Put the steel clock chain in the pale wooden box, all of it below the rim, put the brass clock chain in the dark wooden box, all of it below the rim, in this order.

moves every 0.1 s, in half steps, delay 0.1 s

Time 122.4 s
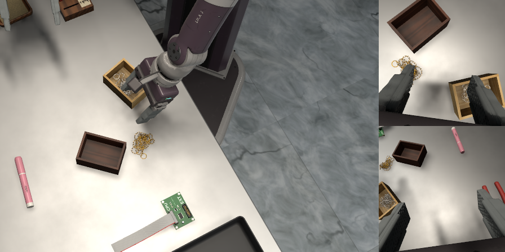C567 R446802428512574433402497479094e457693474 L504828392453588488463493593083e558720427

L518522450485528521507e522542457
L516522459486524519500
L513518468488520515500
L509510485493512507500e507520481
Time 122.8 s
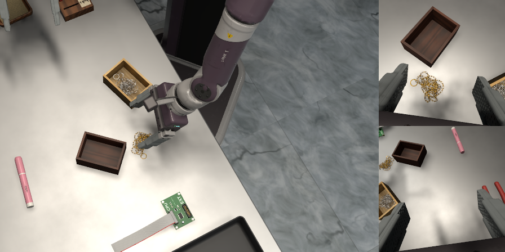C567 R446802427512574433402497479094e457693474 L507832382440579490480497598090e561727420

L505504497e498502489
L501500502498500501500
hold
hold
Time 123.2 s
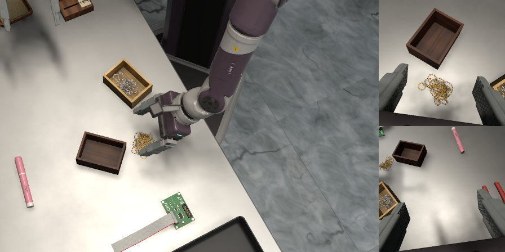C567 R446802428512574433402497479094e457693474 L508834380436577491486500599090e562729417

hold
hold
hold
hold
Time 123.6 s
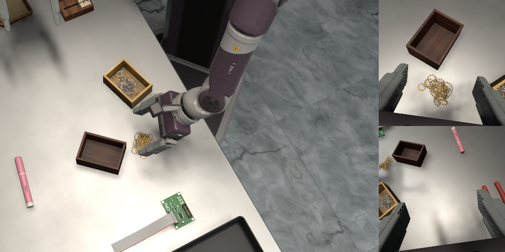C567 R446802427512574434402497479094e457693474 L508834380436576491485500599090e562729418

hold
hold
hold
hold
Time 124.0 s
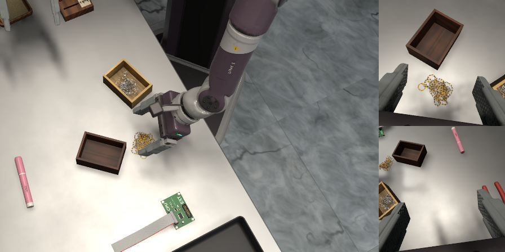C567 R446802428512574433402497479094e457693474 L508834380436577491485500599090e562729418

hold
hold
hold
hold
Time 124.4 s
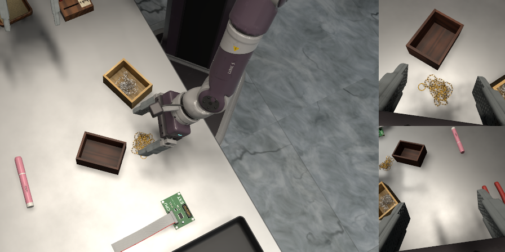C567 R446802427512574434402497479094e457693474 L508834380436577491485500599090e562729418

hold
hold
hold
hold
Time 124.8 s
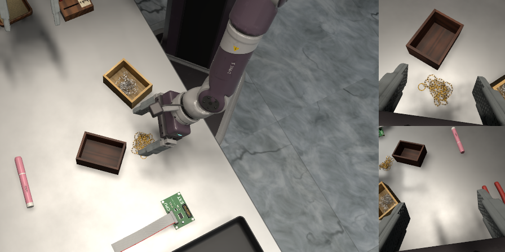C567 R446802427512574434402497479094e457693474 L508834380436577491485500599090e562729418

hold
hold
L501514504
L499530506e490520488
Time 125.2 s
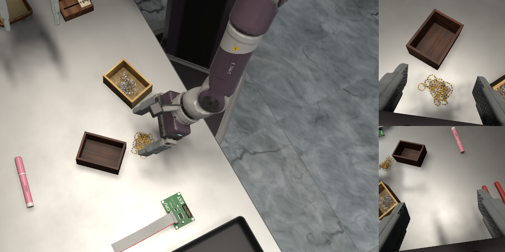C567 R446802428512574433402497479094e457693474 L508834380436576491485500599090e562729418

L499546506e483528478
L501552504
L502552503
L502544503
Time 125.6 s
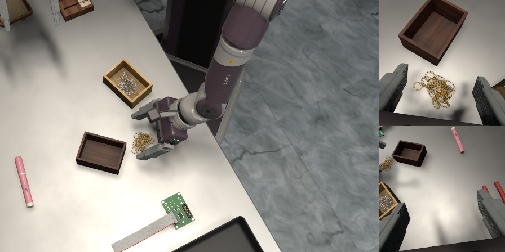C567 R446802427512574434402497479094e457693474 L507844381436576491485500599090e560736414

L502534503500500500500
L503524501
hold
hold
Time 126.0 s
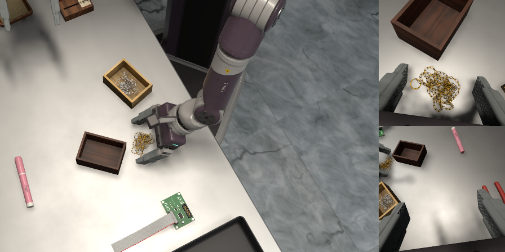C567 R446802428512574433402497479094e457693474 L507851381436576491486499599090e559744413

hold
L501504502499500498496
hold
L503504501497500499496
hold
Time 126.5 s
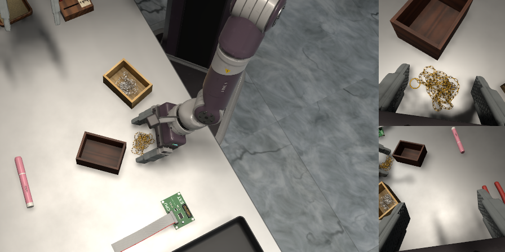C567 R446802428512574433402497479094e457693474 L507851382436576492486499599084e559744413

L502504499499500498496
hold
L501504497497500499496
hold
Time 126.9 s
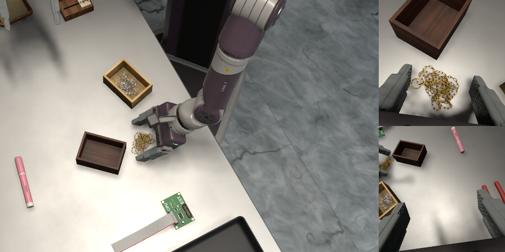C567 R446802428512574433402497479094e457693474 L507851382436577492486499599077e559744413

L502504496497500499496
hold
L501504494499500498496
hold
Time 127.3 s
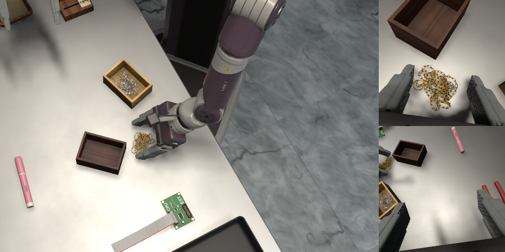C567 R446802428512574433402497479094e457693474 L507851382436576492486499599070e559744413

L502504496497498499496
hold
L501504497497500499496
hold
